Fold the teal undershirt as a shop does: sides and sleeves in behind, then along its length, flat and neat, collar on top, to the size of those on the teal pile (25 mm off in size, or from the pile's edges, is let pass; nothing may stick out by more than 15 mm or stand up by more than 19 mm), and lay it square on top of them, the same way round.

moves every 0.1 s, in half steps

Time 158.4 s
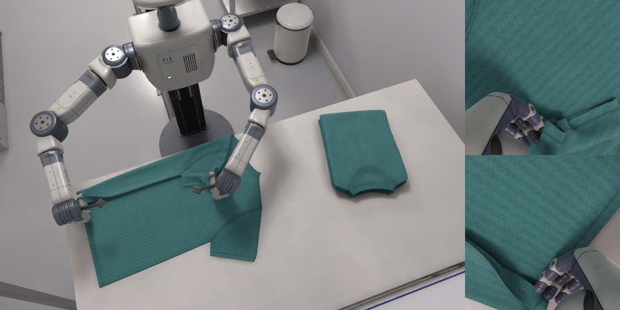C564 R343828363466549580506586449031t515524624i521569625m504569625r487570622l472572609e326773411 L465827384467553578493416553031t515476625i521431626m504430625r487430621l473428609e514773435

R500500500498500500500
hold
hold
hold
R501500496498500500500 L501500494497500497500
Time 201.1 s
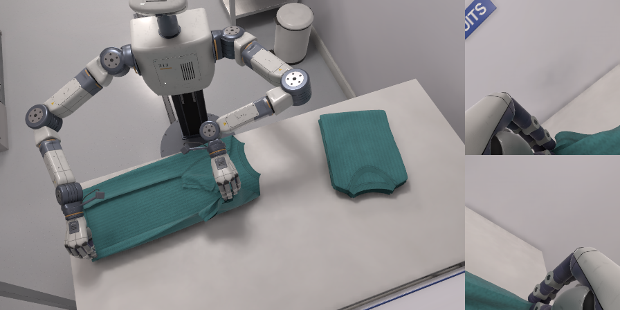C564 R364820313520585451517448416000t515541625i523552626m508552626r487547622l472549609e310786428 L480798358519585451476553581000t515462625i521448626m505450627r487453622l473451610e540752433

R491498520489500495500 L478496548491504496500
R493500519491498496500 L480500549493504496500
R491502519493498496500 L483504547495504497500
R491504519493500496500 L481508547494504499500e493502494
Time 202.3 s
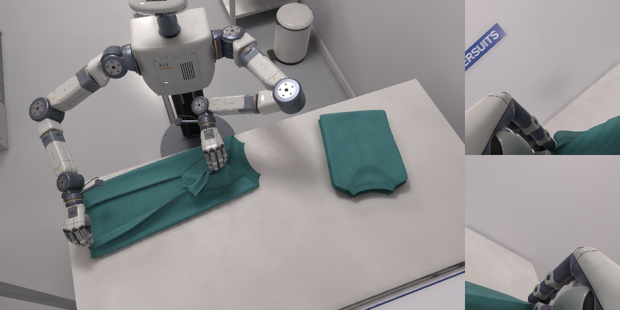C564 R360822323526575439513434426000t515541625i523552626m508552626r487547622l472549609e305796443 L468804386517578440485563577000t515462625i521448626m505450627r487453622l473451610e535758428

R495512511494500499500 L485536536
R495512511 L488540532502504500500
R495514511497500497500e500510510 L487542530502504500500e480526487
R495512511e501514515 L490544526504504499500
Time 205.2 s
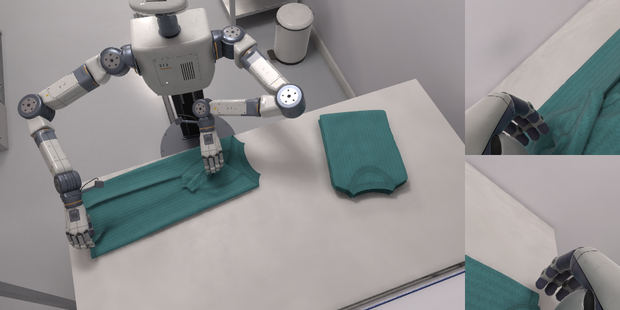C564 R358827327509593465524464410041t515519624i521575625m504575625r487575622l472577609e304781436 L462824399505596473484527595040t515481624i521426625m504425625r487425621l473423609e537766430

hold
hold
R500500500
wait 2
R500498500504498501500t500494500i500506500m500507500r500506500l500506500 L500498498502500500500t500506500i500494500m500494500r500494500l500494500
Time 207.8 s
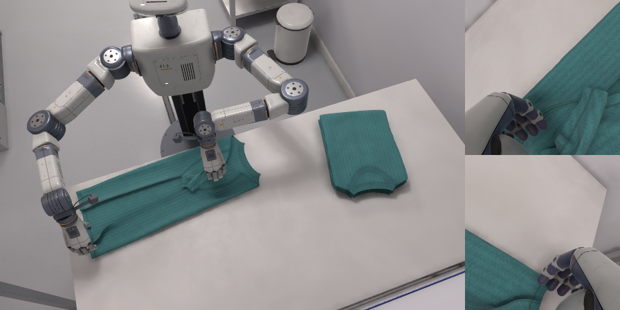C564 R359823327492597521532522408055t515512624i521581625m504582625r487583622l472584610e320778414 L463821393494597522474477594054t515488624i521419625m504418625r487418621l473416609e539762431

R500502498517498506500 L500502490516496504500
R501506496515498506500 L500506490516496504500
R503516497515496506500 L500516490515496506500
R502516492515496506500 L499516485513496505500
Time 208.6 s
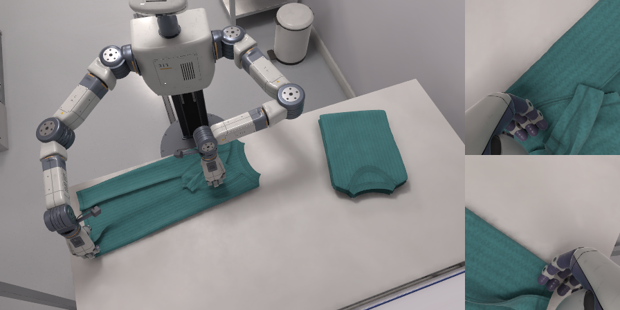C564 R359828328485591539533542416055t515512624i521581625m504582625r487583622l472584610e331776406 L461827392487591540471458586054t515488624i521419625m504418625r487418621l473416609e537765429

R488506526502500500500 L480506541
R486502532 L477502546
R486500534 L477500546
R486500534 L479498546
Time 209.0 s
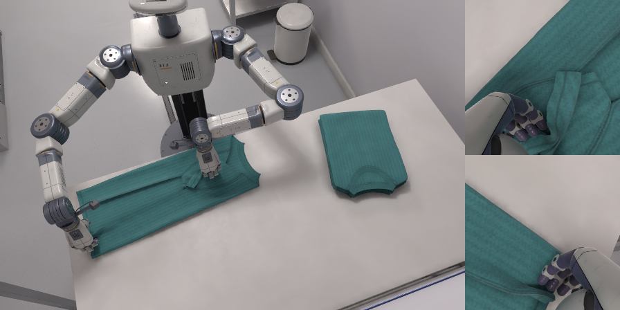C564 R355829334485591539533542416055t515512624i521581625m504582625r487583622l472584610e325777411 L456827402487591540471458586054t515488624i521419625m504418625r487418621l473416609e536766429

R486500534 L479498546
R485500536 L479500544
R485498536 L479498544
R485492536 L481492545
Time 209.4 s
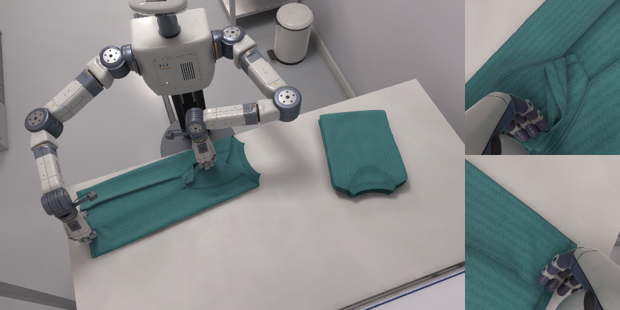C564 R353829341484591539533542416055t515512624i521581625m504582625r487583622l472584610e318777417 L452827410487591540471458586054t515488624i521418625m504418625r487418621l473416609e534767427

R485484536 L482484543
R485476536498498500500 L486476532500502500500
R484472533497496497500 L489472520498504500500
R482472531493494496500 L492472508496508499500
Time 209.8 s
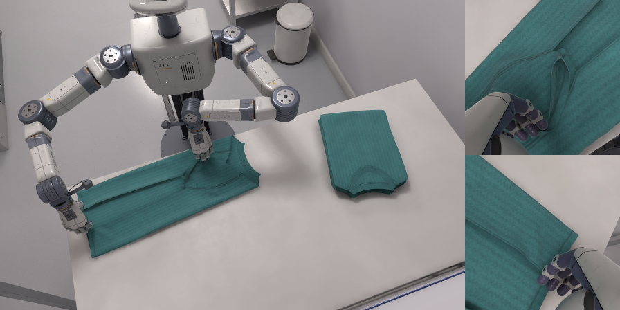C564 R349823349485592537535540415055t515512624i521582625m504582625r487583622l472584610e311775424 L449821418488591539472459587055t515488624i521418625m504418625r487418621l473416609e532765426

R482476531491490496500 L494476499496512499500
R482476531489490493500 L494478492494514499500
R481476528489490493500 L495476488494514499500e494474499
R482480524489490495500e473482545 L497478485494512499500e496478501
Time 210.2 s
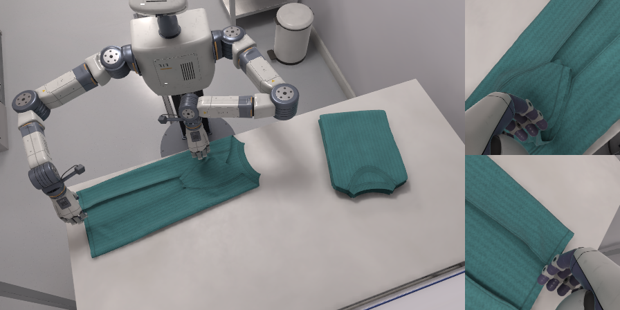C564 R345819355486595528543531415055t515512624i521582625m504582625r487583622l472584610e304773433 L448816416492593536481463591055t515488624i521418625m504418625r487418621l473416609e530761425

R483484521491492496500 L500484484496510499500
R487486513493494496500 L500488484496508499500
R491492510497496497500 L501492488
R495496505 L500496492498502500500
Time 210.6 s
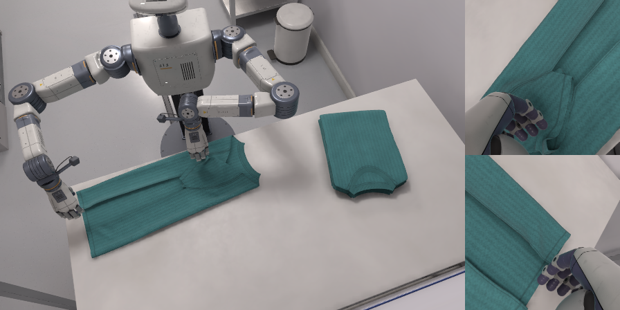C564 R342816358487596523547526416055t515512624i521582625m504582625r487583622l472584610e300770439 L448814413495594534485465593055t515488624i521418625m504418625r487418621l473416609e530759425

hold
hold
hold
R500500500500498500500t500506500i500495500m500495500r500495500l500496500 L491506502
R500502502498496500500 L481514502
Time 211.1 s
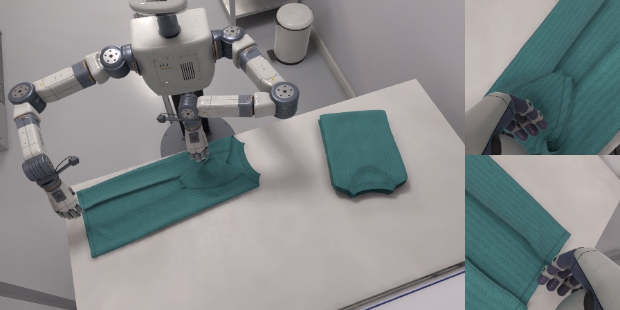C564 R342816358487596523547526416053t515513624i521581625m504581625r487582622l472583610e300770440 L447814413495594534485466593055t515488624i521418625m504418625r487418621l473416609e530759425

R500502502499494498500i500495500m500495500r500495500l500496500 L475524502
R499502504499492498500t500503500m500499500r500497500l500497500 L472532504
R501500504499488498500t500511498i500494499m500497499 L482538508
R501500506499488498500t500503500i500497500m500498500 L493542513
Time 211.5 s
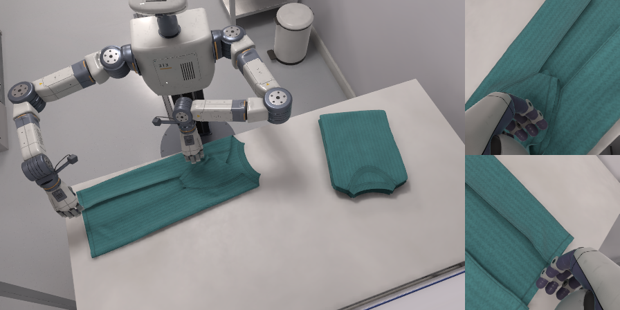C564 R342816358487597521552525418043t515519624i521576625m504577625r487577622l472579610e300770441 L443820413495594534485466593055t515488624i521418625m504418625r487418621l473416609e525763422

R501500506499488498500t500498500i500501500m500499500 L512538517
R501502506499488498500 L528530521
R501502506499488496500i500502500 L539518528500500502500
R501502506497488495500 L544508533e543496525
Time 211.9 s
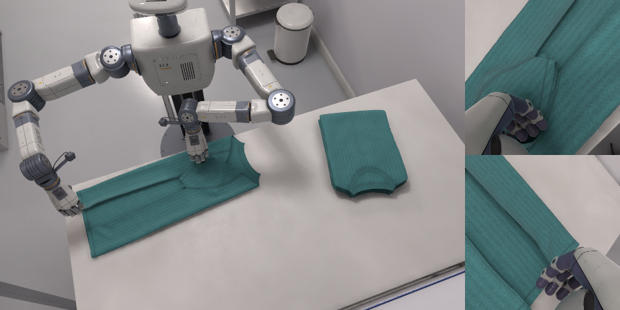C564 R343817360488597519561522424041t515519624i521575625m504575625r487576622l472578610e299770442 L447827418494594534485466593055t515488624i521418625m504418625r487418621l473416609e530767425

R499500506497488497500e499504506 L547502536e545494527
R499500506499488498500 L547500536
R501502506499488498500 L546498530
R501504506499486498500 L546496523
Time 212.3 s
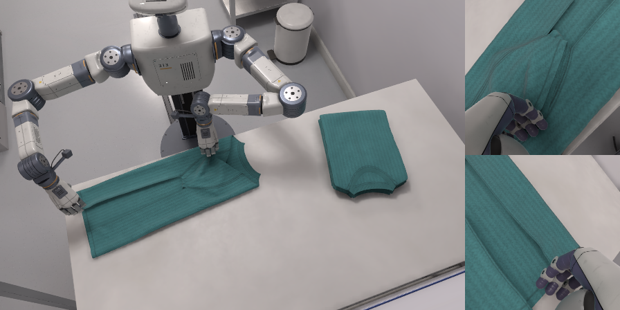C564 R343817361488598516568520429042t515519624i521575625m504575625r487576622l472578610e299770443 L457828425494594534486466593055t515488624i521418625m504418625r487417621l473416609e540766432

R501502504499486498500 L544478514
R499500504499488496500 L537462509
R499500506499488496500 L525460500498504500500
R499502506499488498500 L513468489494506499500
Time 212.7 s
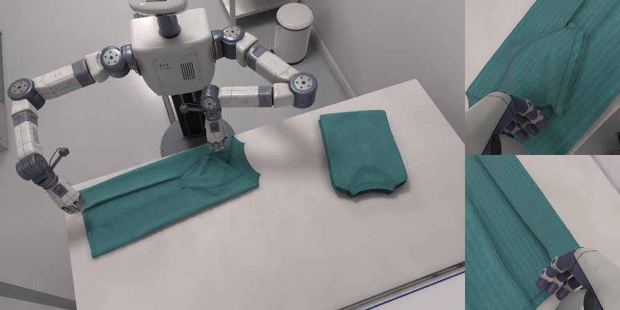C564 R343817362489598514574517435042t515519624i521575625m504575625r487576622l472578610e298770444 L465822428494594533486466593055t515488624i521418625m504418625r487417621l473416609e548762439

R501502504499488498500 L507472477492506498500
R501502504499488498500 L510474467492506498500
R499502506499488498500 L512476458492508500500e511478515
R501502506497488495500e496490507 L513476452492508500500e511480515
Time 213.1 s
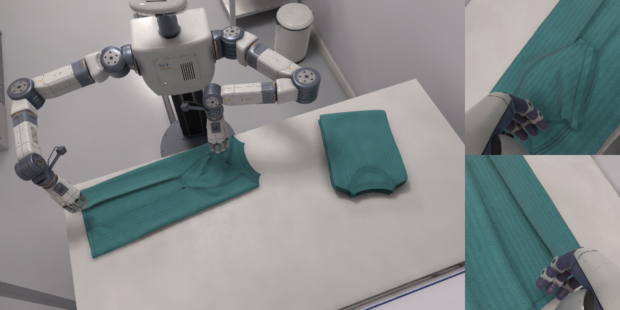C564 R343818363490599511581515443042t515519624i521575625m504575625r487576622l472578610e298770445 L467816421497596527491472596055t515488624i521418625m504418625r487417621l473416609e550758441

R501502506497488495500 L515478446492506500500
R499500506499488498500 L516480442492506500500
R499504506500488498500 L519482439492508500500
R501502504499488498500 L519484439490506498500
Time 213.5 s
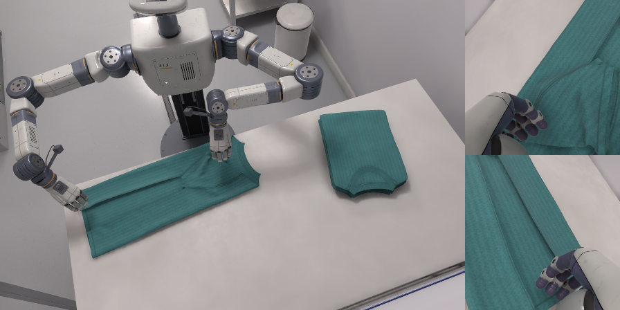C564 R342818364491599509586512451042t515519624i521575625m504575625r487576622l472578610e298769446 L471811408498598522496478597055t515488624i521418625m504418625r487417621l473416609e552757444

R501502506499486498500 L517486438490506500500
R499502506499486498500 L516488440490508500500
R499502506499488496500 L516492442492508500500
R501502504497488495500 L515494446492506500500
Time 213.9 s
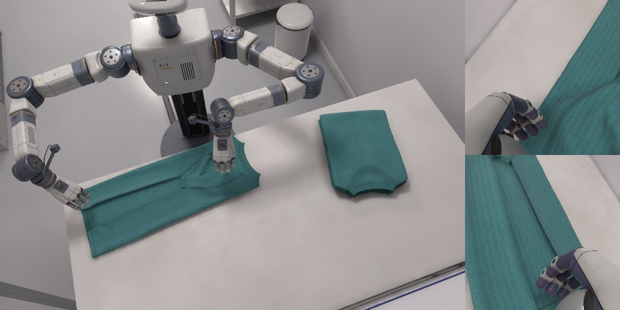C564 R343818366493599507591509459042t515519624i521575625m504575625r487576622l472578610e298769446 L475809395500599516501484599055t515488624i521418625m504418625r487417621l473416609e553758445

R501502506497488497500 L512494447494506501500e497498497
R499502506499488498500 L512494449494504501500e499498498
R499502506499488498500 L512496449494504501500e495500495
R501502504499488498500 L510498449496506501500e494504492
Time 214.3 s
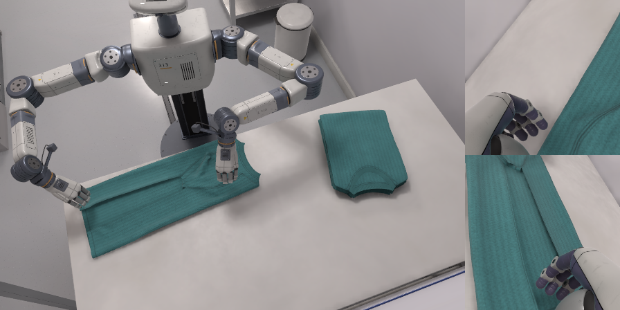C564 R343819367495600505594507467042t515519624i521575625m504575625r487576622l472578610e297769446 L478808383500599511505489599055t515488624i521418625m504418625r487417621l473416609e552758444

R501500506499488498500 L511496447496506501500e490502489
R501502506499488496500 L511496447494506501500e490502489
R499502506499488498500 L511496447
R499502504499488498500 L511498447496504501500
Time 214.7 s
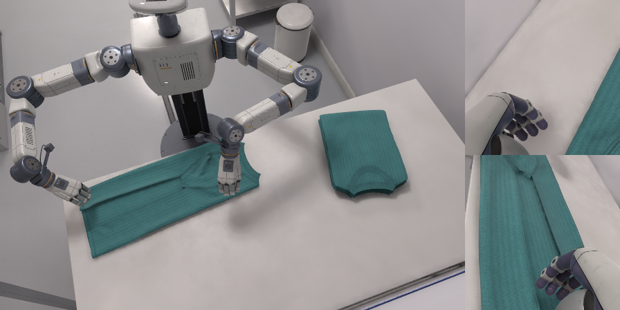C564 R343819368496600503597504476042t515519624i521575625m504575625r487576622l472578610e297769446 L480807372500600508509492599055t515488624i521418625m504418625r487417621l473416609e550758441

R501502504499486498500 L509498447494506501500
R501502506499486496500 L509498447494506501500
R501500506499488496500 L511496447494506501500
R499500506499488498500 L509498447
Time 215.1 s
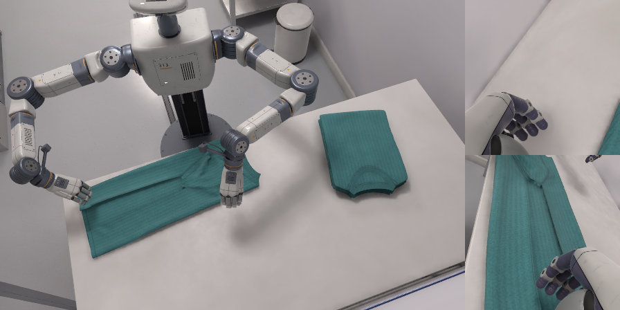C564 R343819369499600502599502486042t515519624i521575625m504575625r487576622l472578610e298770446 L482806360500600505514495599055t515488624i521418625m504418625r487417621l473416609e547760438

R499502504499488498500 L507498444496504499500e480502481
R499502504499488498500 L507500446494506501500e481496483
R499502506499490498500 L508500450494506501500e481500483
R501500506499490498500 L508498457
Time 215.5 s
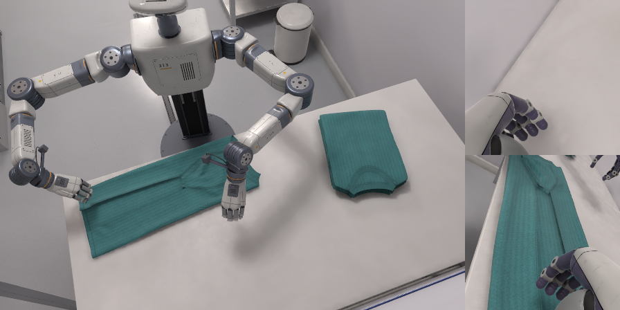C564 R343820370500600500600500494042t515519624i521575625m504575625r487576622l472578610e298770446 L484806348500600502518498598055t515488624i521418625m504418625r487417621l473416609e543760434

R499500504499492498500 L505498468498502501500
L503500478
R500502500500498500500 L500502490498502500500
hold
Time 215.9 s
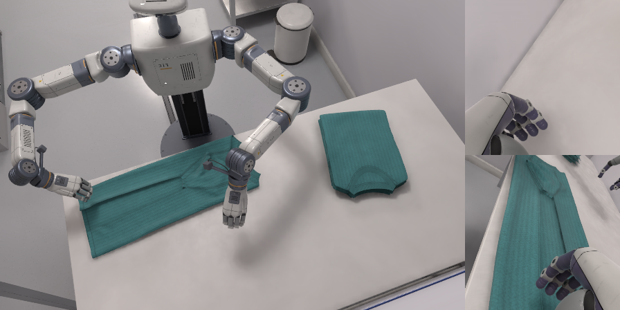C564 R343820370501600500600499498042t515519624i521575625m504575625r487576622l472578610e298770445 L485806343500600501519499598055t515488624i521418625m504418625r487417621l473416609e541761432

L500500500
hold
hold
R502500499
R505500497 B500500498
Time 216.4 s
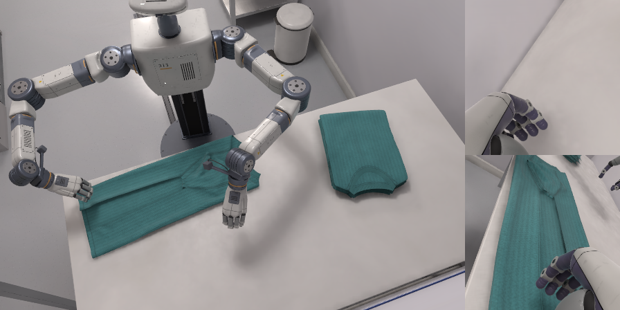C564 R343820370501600500600499499042t515519624i521575625m504575625r487576622l472578610e298770445 L484806343500600500520500598055t515488624i521418625m504418625r487417621l473416609e541761432

R507500496500498500500 B500500496
R510500494 B500500495
R512500493500498500500 B500500493
R515500489500496500500 B500500492
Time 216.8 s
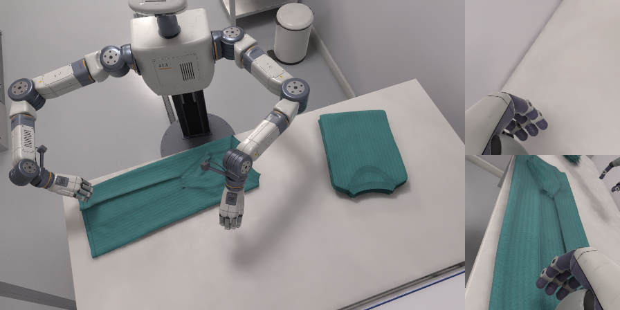C564 R343820370501600500600499498042t515519624i521575625m504575625r487576622l472578610e298771445 L482806342500600500521500598055t515488624i521418625m504418625r487417621l473416609e540761431

R519500488500496500500 B500500490
R522500487500496500500 B500500489
R522500485500494500500 B500500488
R525500483500494500500 B500500487
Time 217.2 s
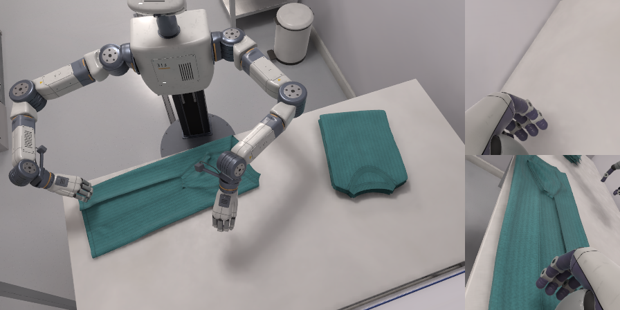C564 R343820370501600500600499499042t515519624i521575625m504575625r487576622l472578610e298773445 L476806340500600500525500597055t515488624i521418625m504418625r487417621l473416609e537761427

R528500484500494500500 B500500486
R531500483500494500500 B500500484
R531500481500494500500 B500500483
R534500477500492500500 B500500482
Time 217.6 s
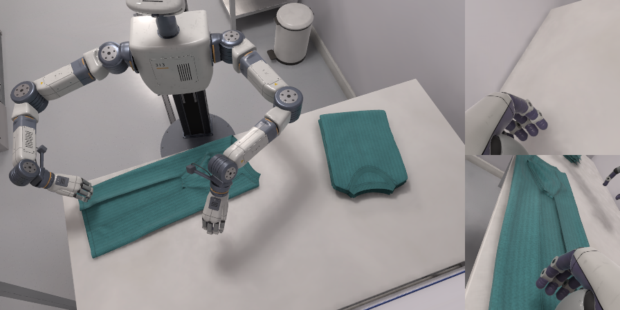C564 R343820370501600500600499499042t515519624i521575625m504575625r487576622l472578610e298775445 L468806338500600500529500596055t515488624i521418625m504418625r487417621l473416609e533761422

R537500476500492500500 B500500481
R539500476500492500500 B500500480
R539500476500492500500 B500500479
R541500475498492500500 B500500478
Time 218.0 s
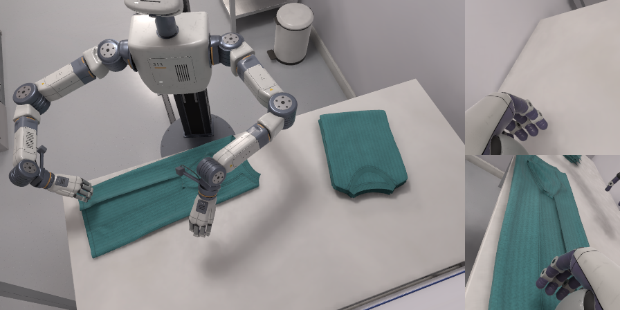C564 R343820370501600500600499499042t515519624i521575625m504575625r487576622l472578610e299777445 L458806336500600500535500594055t515488624i521418625m504418625r487417621l473416609e528761416

R543500473498492500500 B500500478
R543500473500490500500 B500500477
R543500473500490500500e527502457 B500500476
R546500472500490500500e526498459 B500500476
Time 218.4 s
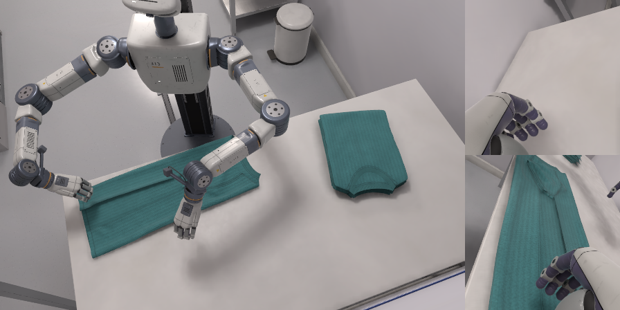C564 R343820370501600500600499499042t515519624i521575625m504575625r487576622l472578610e300779445 L446806335500600500542500591055t515488624i521418625m504418625r487417621l473416609e522761409

R546500472500490500500 B500500476
R548500470500490500500 B500500475
R548500472500490500500 B500500475
R546500472500490500500 B500500475
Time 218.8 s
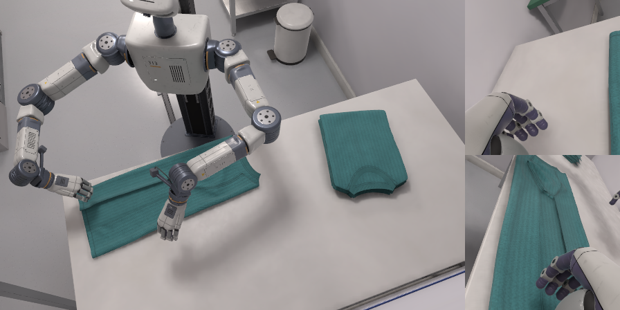C564 R343820370501600500600499499042t515519624i521575625m504575625r487576622l472578610e302779446 L433806334500600500548500588055t515488624i521418625m504418625r487417621l473416609e514761403

R546500472500490500500 B500500476
R548500470500490500500 B500500476
R548500470500490500500 B500500476
R546500472500492500500 B500500475
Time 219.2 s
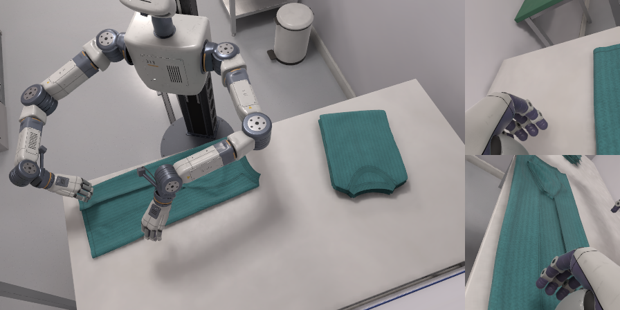C564 R343820370501600500600499499042t515519624i521575625m504575625r487576622l472578610e305780445 L420806334500600500555500584055t515488624i521418625m504418625r487417621l473416609e507761397

R543500473500492500500 B500500476
R543500473498490500500 B500500476
R543500473498490500500e529492466 B500500477
R541500473500492500500 B500500478
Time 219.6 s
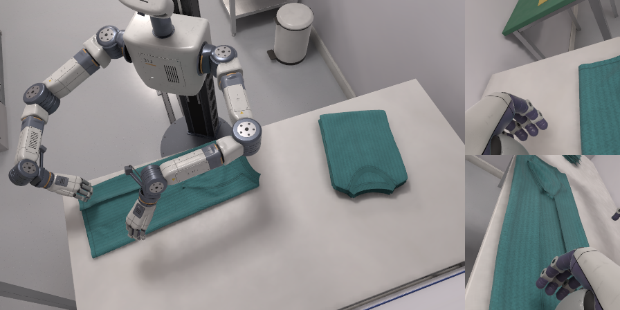C564 R343820370502600500600498499042t515519624i521575625m504575625r487576622l472578610e307780447 L408806335500600500560500580055t515488624i521418625m504418625r487417621l473416609e499761391

R541498475500492500500 B500500479
R540500477500492500500 B500500479
R539500476500492500500 B500500480
R534500477500492500500 B500500481
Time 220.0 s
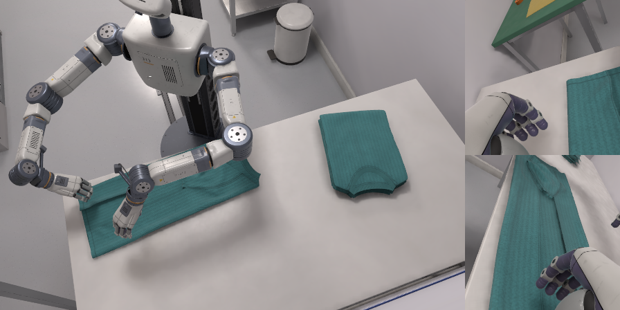C564 R343820370502600500600498498042t515519624i521575625m504575625r487576622l472578610e310779447 L399806336500600500565500576055t515488624i521418625m504418625r487417621l473416609e491761387

R534500479500492500500 B500500482
R531500481500494500500 B500500483
R529500482500494500500 B500500485
R526500484500494502500 B500500486
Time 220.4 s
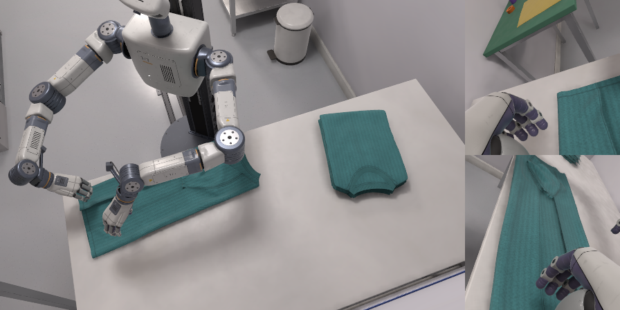C564 R343820371502600500600498499042t515519624i521575625m504575625r487576622l472578610e313779447 L389806338500600500569500572055t515488624i521418625m504418625r487417621l473416609e485761384

R526498484500494502500 B500500487
R522498487500496500500 B500500488
R519500488500496500500 B500500490
R515502489 B500500491
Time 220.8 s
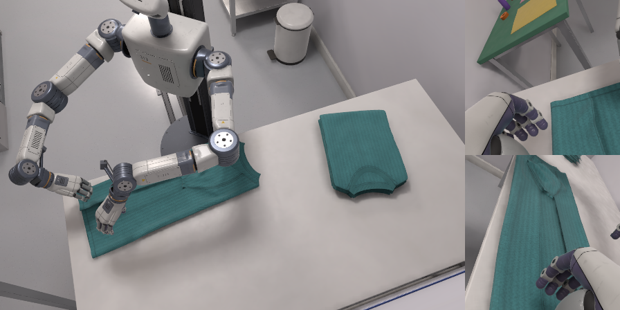C564 R343820371501600500600499499042t515519624i521575625m504575625r487576622l472578610e315778447 L384806340500600500571500570055t515488624i521418625m504418625r487417621l473416609e481761382

R514500491500498500500 B500500492
R512500493500498500500 B500500494
R510500494 B500500496
R505500495500498500500 B500500497
